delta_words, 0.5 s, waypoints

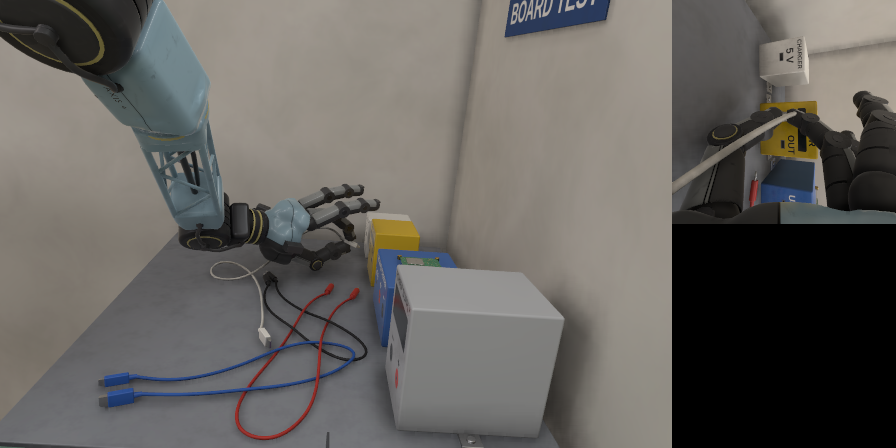R 36 314 931, 83 24 50, 31 -95 -6, 1, tips 0 -13 176, 30 95 176, 0 11 178, -30 94 176. Camera 378, 2 29 96, 100 -7 0

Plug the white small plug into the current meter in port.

R right 18 down 7 away 1 ccw 2 tipleft 1 close 1t500511495i500499500m500483492r500500500
